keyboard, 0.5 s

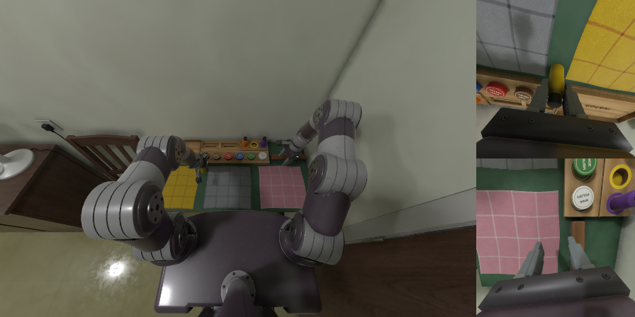R 247 748 463, -22 98 1, -17 -5 98, 48. L -203 784 442, -1 93 37, -100 0 -2, 30. Base. Head 0 58. Camera 846, 0 85 53, 100 0 0

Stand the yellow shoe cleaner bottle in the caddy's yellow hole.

R> d5 f22 s7 k3 e6 j3 L> x2
